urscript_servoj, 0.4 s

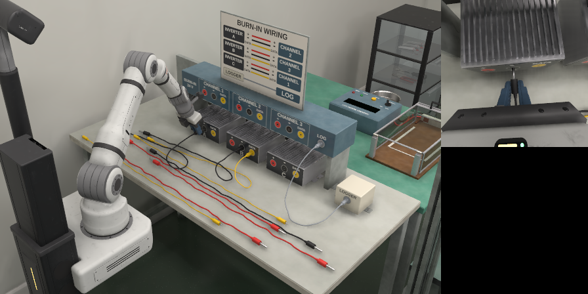R joints -24 48 88 -28 23 49, 708 251 49, 43 0 -90, -2 -100 -1, 14. Torso joints 478. Camera -623 -1156 1173, 61 59 -53, 69 -73 -1
servoj([-0.4273, 0.8322, 1.5380, -0.4866, 0.4028, 0.8639])
rq_move(223)
set_torso([0.478])

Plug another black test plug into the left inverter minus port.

servoj([-0.4128, 0.8663, 1.4646, -0.4367, 0.4327, 0.7988])
rq_move(254)
